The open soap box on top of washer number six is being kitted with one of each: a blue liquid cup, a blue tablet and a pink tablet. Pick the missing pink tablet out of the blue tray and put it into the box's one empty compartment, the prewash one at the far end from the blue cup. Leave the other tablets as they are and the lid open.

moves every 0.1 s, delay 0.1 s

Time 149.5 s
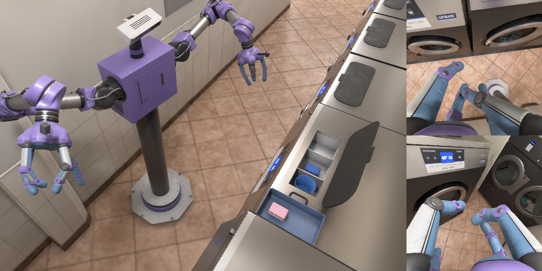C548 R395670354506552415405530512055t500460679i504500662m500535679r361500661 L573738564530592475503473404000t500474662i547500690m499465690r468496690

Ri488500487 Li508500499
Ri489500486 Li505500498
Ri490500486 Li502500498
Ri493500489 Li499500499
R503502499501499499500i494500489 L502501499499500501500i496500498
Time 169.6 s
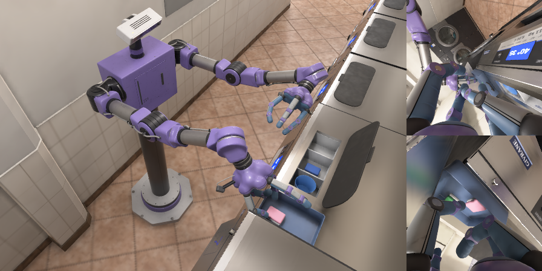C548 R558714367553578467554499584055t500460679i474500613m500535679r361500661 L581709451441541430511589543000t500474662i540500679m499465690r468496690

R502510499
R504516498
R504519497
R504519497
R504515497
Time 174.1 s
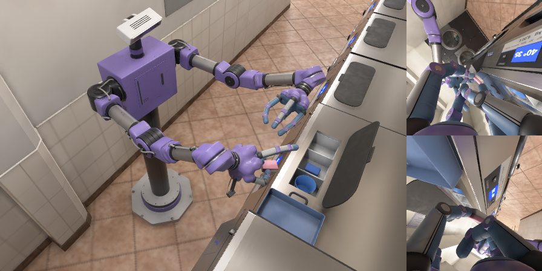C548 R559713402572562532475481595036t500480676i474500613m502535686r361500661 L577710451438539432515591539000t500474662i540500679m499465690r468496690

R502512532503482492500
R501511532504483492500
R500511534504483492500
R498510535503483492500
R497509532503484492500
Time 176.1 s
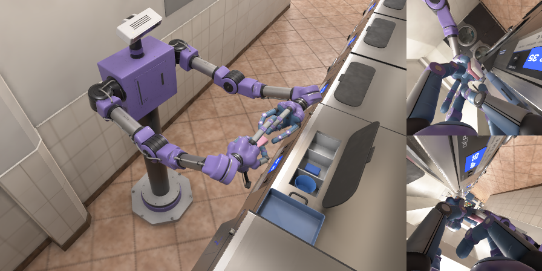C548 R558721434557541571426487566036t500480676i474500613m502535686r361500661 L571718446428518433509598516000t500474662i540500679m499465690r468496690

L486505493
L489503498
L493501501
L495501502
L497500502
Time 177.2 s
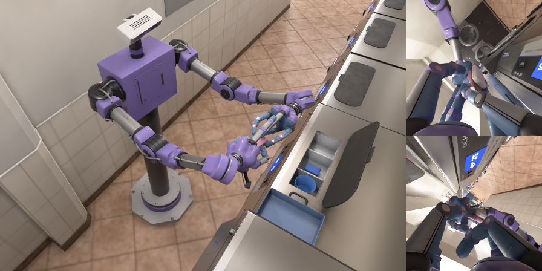C548 R558721434557541571426487566036t500480676i474500613m503536686r361500661 L565720444427516434509598515000t500474662i539500679m499465690r466496690

Li494500501
Li494500501
Li494500500
Li494500500
Li494500500
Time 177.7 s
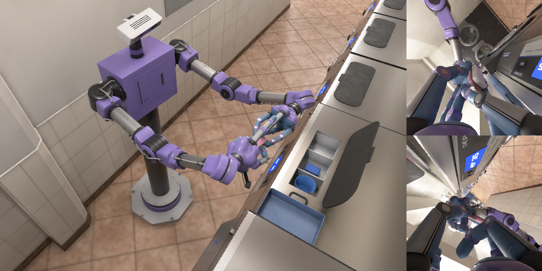C548 R558721434557541571426487566036t500480676i474500613m503536686r361500661 L565720444427516434509598515000t500474662i530500681m499465690r466496690

Li494500500
Li494500500
Li492500499
hold
Rt500490500m500506500 Li491500498
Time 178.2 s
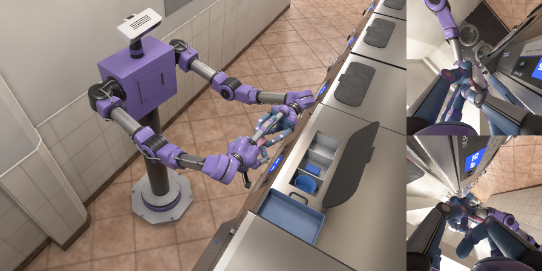C548 R558721434557541571426487566036t500480676i474500613m503536686r361500661 L565720444427516434509598515000t500474662i523500682m499465690r465496690

Rt500489500m498506499 Li491500497
Rt500489500 Lr505500499
Rt500492500m498506499 Li494500498
Rt500498501m499506499 Li496499498r508500498
Rt500500502m499506499
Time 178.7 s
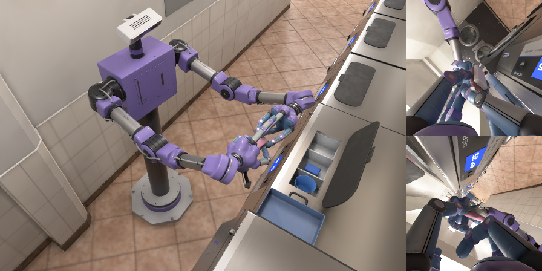C548 R558721434557541571426487566053t500468676i474500613m501541685r361500661 L565720444427516434509598515000t500474662i519500682m499465690r462496691

Rt500500503m499506499
Rm500506498
Rm500506499
Rm500505498
Rm500501498
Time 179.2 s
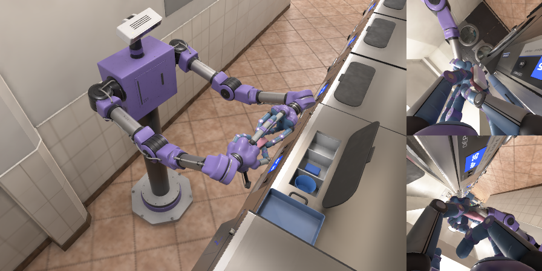C548 R558721434557541571426487566060t500470678i474500613m500549683r361500661 L565720444427517434509598515000t500474662i520500682m499465690r463497691

hold
Rm500497497
Rm500497497
R499500499499501501500m500498498 L503499502
R498499498498502502500 L508497505
R497499497497503503500 L514494510503498500500
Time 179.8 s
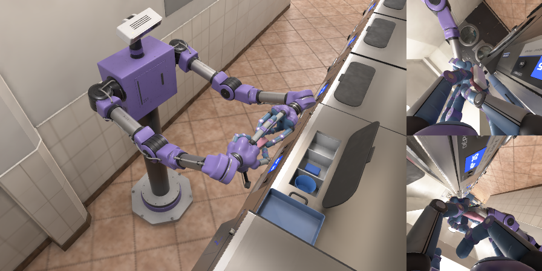C548 R558721434557541571427487567060t500468679i474500613m500548679r361500661 L565720444427517434509598515000t500474662i520500682m499465690r463497690

R495498496496505503500 L519492513506495500500
R493499495496506504500 L521492512509491500500
R493501495496505505500 L521492508511488500500
R492502496495505505500 L521493503512486500500
R491503497495505505500 L522493500511485501500
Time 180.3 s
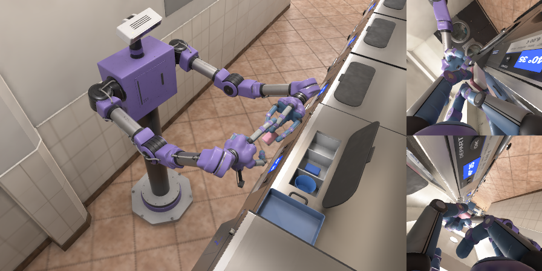C548 R555721431560551562434487574060t500468679i474500613m500548678r361500661 L576716450437526427505595530000t500474662i520500682m499465690r463497690

R490506498495505505500 L521493499511485501500
R490508498496505505500 L521494498510485501500
R489509499496505505500 L521495497510485501500
R487510500496504504500 L520495497509484501500
R488510500496504504500 L520494496509484501500
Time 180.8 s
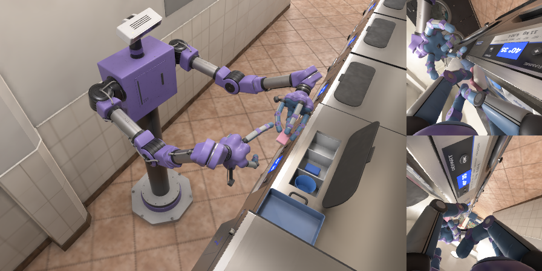C548 R550724430561560552443488581060t500468679i474500613m500548678r361500661 L587714449455539420494588547000t500474662i520500682m499465690r463496690

R489509500497504504500 L520496496508484502500
R493507500498502503500 L519496496508483502500
R495505500498501502500 L519496496507483502500
L518496496507483501500
L518497496507483501500
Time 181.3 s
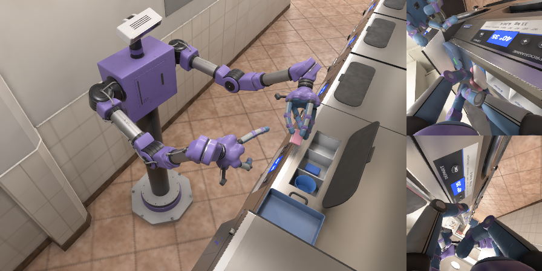C548 R545729430561566545448490585060t500468679i474500613m500548678r361500661 L600712446480551417474579555000t500474662i520500682m499465690r463496690

L518497496506482502500
L518497497506482502500
L517498497506483501500
L516498497505483501500
L515499497505482501500
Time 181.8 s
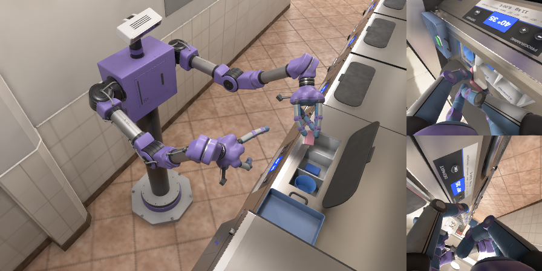C548 R545729430560566545448490585060t500468679i474500613m500548678r361500661 L609711445501560420456572553000t500474662i520500682m499465690r463496690

L516499499505482501500
L515499499505482500500
L514500499504482500500
L513501499504482500500
L513501499503482500500
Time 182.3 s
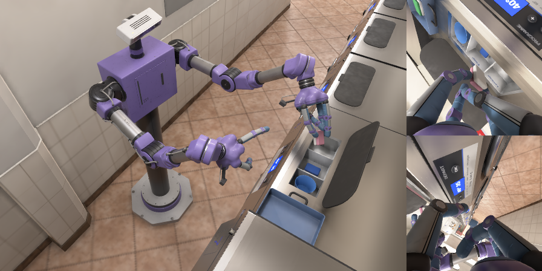C548 R545729430560566545448490585060t500468679i474500613m500548678r361500661 L619711445527567431437567541000t500474662i520500682m499465690r463496690

L513501500503482500500
L512503501503481500500
L511503502503481499500
L510503502503482498500
L509503502503484498500
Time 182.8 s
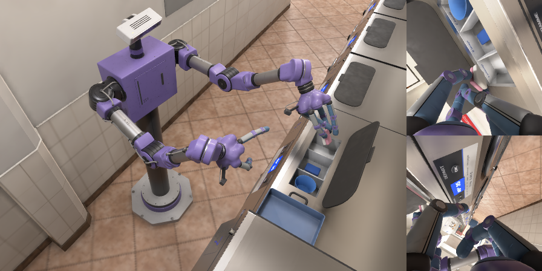C548 R545729430560566545448490585060t500468679i474500613m500548678r361500661 L626712446547571447427565521000t500474662i520500682m499465690r463496690

L508503503502486499500
L506502502501489499500
L503502501501493499500
L501501501
hold
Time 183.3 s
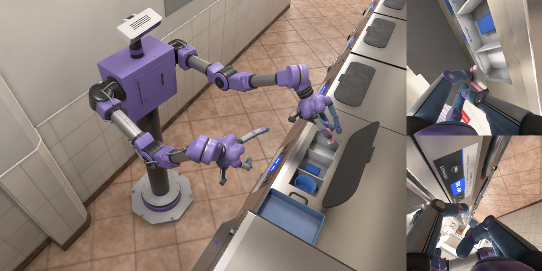C548 R545729430560566545448490585060t500468679i474500613m500548678r361500661 L630713447558571460425566508000t500474662i520500682m499465690r463496690

hold
hold
L501506499500499500500
L503512499501497501500
L504520498502496501500
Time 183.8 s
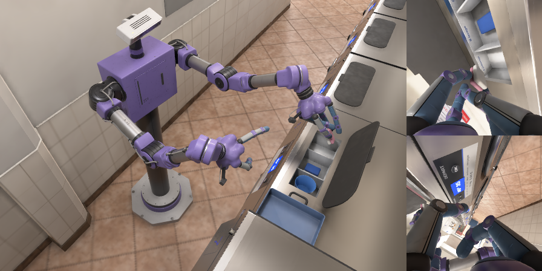C548 R545729430560566545448490585060t500468679i474500613m500548678r361500661 L630715447558571461425566508000t500474662i520500682m499465690r463496690

L504524497503495501500
L505528497503495501500
L505526497502496501500
L504523498
L503520498500499500500
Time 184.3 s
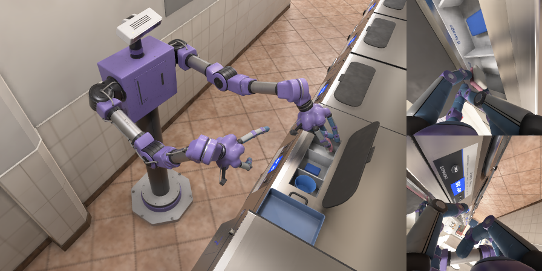C548 R545729430560566545448490585060t500468679i474500613m500548678r361500661 L633728446559574469423564504000t500474662i520500682m499465690r463496690

L503518499
L503515499
L502510499
L501507499
hold
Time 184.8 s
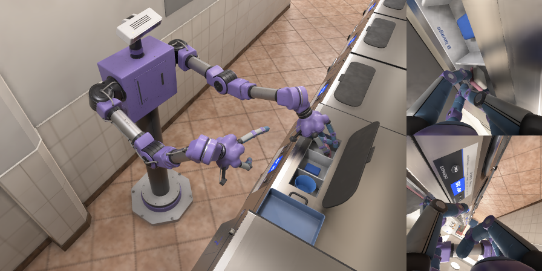C548 R545729430560566545448490585060t500468679i474500613m500548678r361500661 L634736446560574469423564504000t500474662i520500682m499465690r463496690

L500501500
hold
hold
Lt500499500i506500500m500501500r501500500
Lm500501500r501500500
Li506500500m500501500r500499500
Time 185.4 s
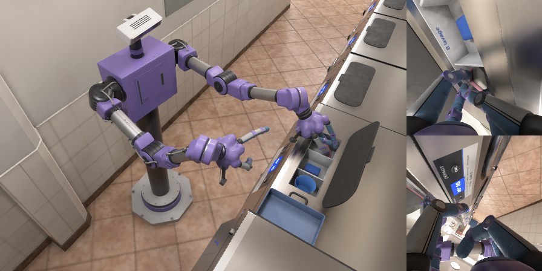C548 R545729430560566545448490585060t500468679i474500613m500548678r361500661 L634736445560574469423564504000t500474662i521500682m499465690r463496690

Li506500500m500501500r499500500
Li506500500r499500500
Li506500500
Li506500500
Li506500499
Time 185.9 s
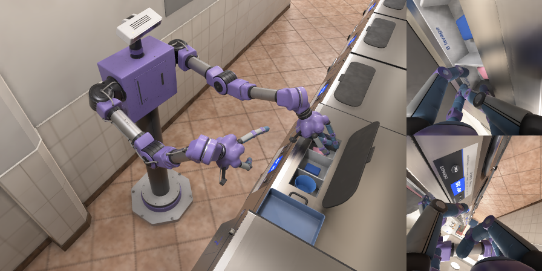C548 R545729430560566545448490585060t500468679i474500613m500548678r361500661 L634736445560574469423564504000t500474662i530500682m499463691r463496690

Li505500499
Li502500499
Li500500498
hold
hold
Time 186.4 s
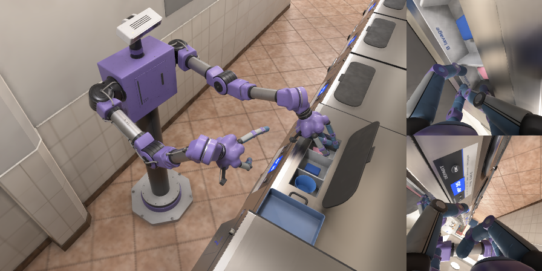C548 R545729430560566545448490585060t500468679i474500613m500548678r361500661 L634736445560574469423564504000t500474662i536500680m499463691r463496690

L500497500
L499492501
L497484502
L495478503
L493473504
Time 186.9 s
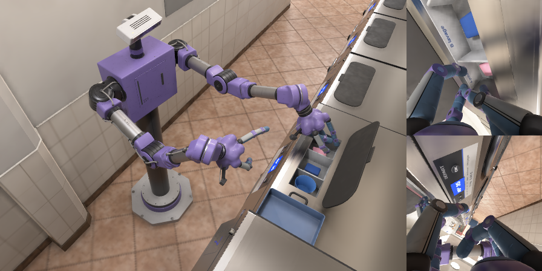C548 R545729430560566545448490585060t500468679i474500613m500548678r361500661 L634732446560574469423564504000t500474662i535500679m499463691r463496690

L491471506
L487468510
L483468513
L480470517
L478473519
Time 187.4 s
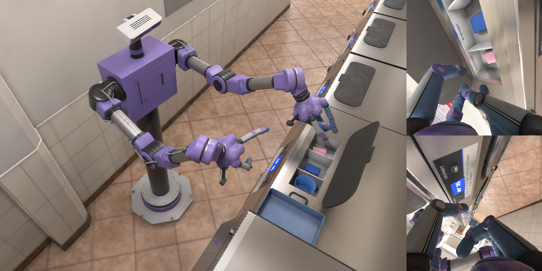C548 R545729430560566545448489585060t500468679i474500613m500548678r361500661 L627715451560574468423564504000t500474662i535500679m499463691r463496690

L478477518
L481480516
L486486511
L491491507
L496496503
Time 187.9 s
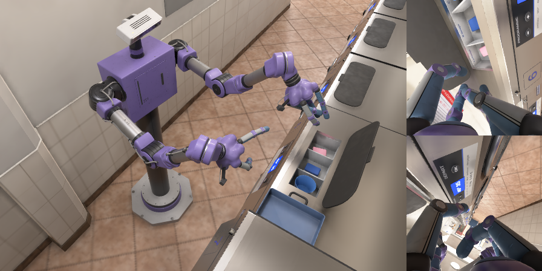C548 R545729430560566545448489585060t500468679i474500613m500548678r361500661 L618705459560573468423564504000t500474662i535500679m499463691r463496690

L499499501
hold
hold
hold
hold
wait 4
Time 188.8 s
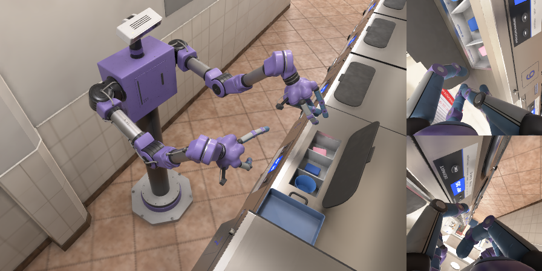C548 R545729430560566545448490585060t500468679i474500613m500548678r361500661 L617704459560574469423564504000t500474662i535500679m499463691r463496690

hold
hold
hold
hold
hold
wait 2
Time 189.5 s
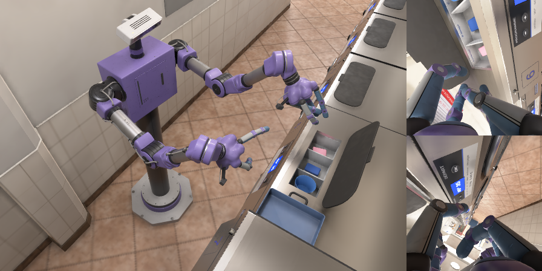C548 R545729430560566545448490585060t500468679i474500613m500548678r361500661 L617704459560574469423564504000t500474662i535500679m499463691r463496690

done
